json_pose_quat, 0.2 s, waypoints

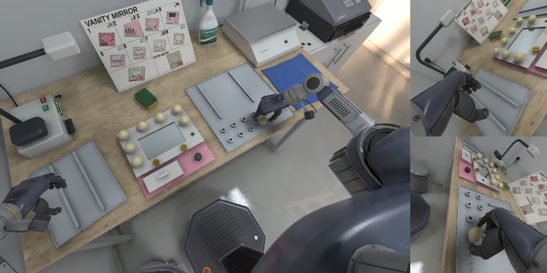R 385 -327 928, 1 0 -100, 48 88 1, 30, tips 15 15 124, 15 78 125, 7 43 74, -10 40 66, -21 39 60. L 417 420 1043, 0 0 -100, -94 34 0, 52, tips 15 -14 124, 20 -79 125, 4 -81 126, -13 -81 122, -28 -82 109. Base. Camera 153 118 1611, 37 -24 -90, -49 -87 3
{"right": {"position": [0.385, -0.327, 0.928], "rotation": [0.003, 0.246, 0.969, 0.003], "gripper": 0.030, "thumb": [0.015, 0.015, 0.124], "index": [0.015, 0.078, 0.125], "middle": [0.007, 0.043, 0.074], "ring": [-0.010, 0.040, 0.066], "little": [-0.021, 0.039, 0.060]}, "left": {"position": [0.417, 0.420, 1.043], "rotation": [0.001, 0.575, -0.818, 0.002], "gripper": 0.052, "thumb": [0.015, -0.014, 0.124], "index": [0.020, -0.079, 0.125], "middle": [0.004, -0.081, 0.126], "ring": [-0.013, -0.081, 0.122], "little": [-0.028, -0.082, 0.109]}, "base": [0.000, 0.000, 0.000]}

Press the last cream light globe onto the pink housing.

{"right": {"position": [0.384, -0.327, 0.928], "gripper": 0.023, "thumb": [0.015, 0.020, 0.124], "index": [0.015, 0.073, 0.125], "little": [-0.021, 0.039, 0.059]}, "left": {"gripper": 0.051, "index": [0.021, -0.080, 0.125]}}
